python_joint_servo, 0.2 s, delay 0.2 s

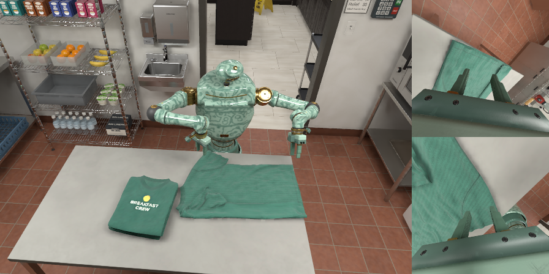R joints 115 39 -90 111 -117 114 78, 473 -149 129, 0 1 -100, -69 -73 0, 42. L joints 63 76 -32 122 107 -105 -2, 513 380 143, 50 -2 -87, 83 29 47, 48. Torso joints 224. Base. Camera 1674 -106 1297, -75 -1 -66, -1 100 0
right.servo_j([2.000, 0.682, -1.565, 1.935, -2.037, 1.996, 1.358])
right.gripper.move(0.042)
left.servo_j([1.097, 1.326, -0.555, 2.124, 1.862, -1.826, -0.032])
left.gripper.move(0.048)
torso.move(0.224)
base.move(0.000, 0.000, 0.000)

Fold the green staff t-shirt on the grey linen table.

right.servo_j([1.988, 0.688, -1.547, 2.030, -2.032, 1.991, 1.397])
right.gripper.move(0.045)
left.servo_j([1.156, 1.300, -0.597, 2.086, 1.994, -1.958, -0.057])
